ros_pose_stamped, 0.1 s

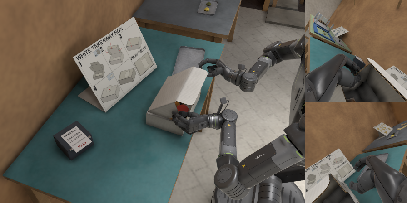R 468 -179 138, 91 32 -25, 37 -90 21, 40, tips 15 20 124, 23 75 125, 7 74 125, -10 40 65, -21 39 58. L 505 126 121, 97 -20 -11, -22 -96 -18, 0, tips 16 -36 124, 25 -51 125, 6 -49 124, -10 -43 56, -22 -42 51. Base. Camera 299 930 1065, 25 -65 -72, -94 -35 -1
right_pose: {position: {x: 0.4681, y: -0.1793, z: 0.1381}, orientation: {x: -0.759, y: -0.217, z: -0.613, w: 0.036}}
right_gripper: {position: 0.0401}
right_thumb: {thumb_x: 0.0149, thumb_y: 0.0197, thumb_z: 0.1244}
right_index: {index_x: 0.0233, index_y: 0.0752, index_z: 0.1253}
right_middle: {middle_x: 0.0066, middle_y: 0.0744, middle_z: 0.1250}
right_ring: {ring_x: -0.0096, ring_y: 0.0404, ring_z: 0.0652}
right_little: {little_x: -0.0210, little_y: 0.0387, little_z: 0.0584}
left_pose: {position: {x: 0.5051, y: 0.1258, z: 0.1205}, orientation: {x: 0.732, y: -0.140, z: 0.667, w: 0.008}}
left_gripper: {position: 0.0000}
left_thumb: {thumb_x: 0.0156, thumb_y: -0.0356, thumb_z: 0.1241}
left_index: {index_x: 0.0253, index_y: -0.0506, index_z: 0.1254}
left_middle: {middle_x: 0.0062, middle_y: -0.0490, middle_z: 0.1239}
left_ring: {ring_x: -0.0100, ring_y: -0.0428, ring_z: 0.0561}
left_little: {little_x: -0.0222, little_y: -0.0416, little_z: 0.0507}
base: {forward: 0.0000, left: 0.0000, turn_left: 0.000}

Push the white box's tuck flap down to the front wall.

right_pose: {position: {x: 0.4716, y: -0.1746, z: 0.1643}, orientation: {x: -0.785, y: -0.312, z: -0.530, w: 0.072}}
right_gripper: {position: 0.0707}
right_thumb: {thumb_x: 0.0149, thumb_y: 0.0017, thumb_z: 0.1244}
right_index: {index_x: 0.0233, index_y: 0.0922, index_z: 0.1253}
right_middle: {middle_x: 0.0066, middle_y: 0.0914, middle_z: 0.1250}
right_ring: {ring_x: -0.0097, ring_y: 0.0404, ring_z: 0.0664}
right_little: {little_x: -0.0206, little_y: 0.0388, little_z: 0.0589}
left_pose: {position: {x: 0.5052, y: 0.1255, z: 0.1199}, orientation: {x: 0.732, y: -0.141, z: 0.666, w: 0.008}}
left_thumb: {thumb_x: 0.0136, thumb_y: -0.0452, thumb_z: 0.1210}
left_index: {index_x: 0.0215, index_y: -0.0406, index_z: 0.1211}
left_middle: {middle_x: 0.0060, middle_y: -0.0480, middle_z: 0.1229}
left_ring: {ring_x: -0.0102, ring_y: -0.0427, ring_z: 0.0560}
left_little: {little_x: -0.0216, little_y: -0.0418, little_z: 0.0513}
base: {forward: 0.0001, left: 0.0002, turn_left: 0.000}
